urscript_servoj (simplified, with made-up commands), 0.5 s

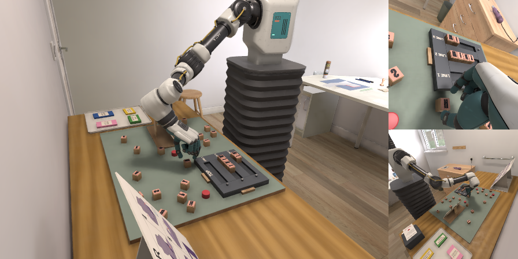R joints 21 49 60 82 -89 -89, 399 -512 60, 0 0 -100, 39 92 0, 20, tips 15 22 124, 15 71 125, 7 44 74, -10 41 66, -22 39 59. Torso joints 436. Base. Camera 1138 -700 534, -86 25 -44, 27 96 2
servoj([0.3725, 0.8518, 1.0408, 1.4244, -1.5603, -1.5590])
rq_move(201)
set_thumb([0.015, 0.022, 0.124])
set_index([0.015, 0.071, 0.125])
set_middle([0.007, 0.044, 0.074])
set_ring([-0.010, 0.041, 0.066])
set_little([-0.022, 0.039, 0.059])
set_torso([0.436])
set_base([0.000, 0.000, 0.0000])

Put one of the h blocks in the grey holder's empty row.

servoj([0.4048, 0.8129, 0.9556, 1.3779, -1.5469, -1.6211])
rq_move(226)
set_thumb([0.015, 0.030, 0.124])
set_index([0.015, 0.066, 0.125])
set_little([-0.021, 0.038, 0.059])
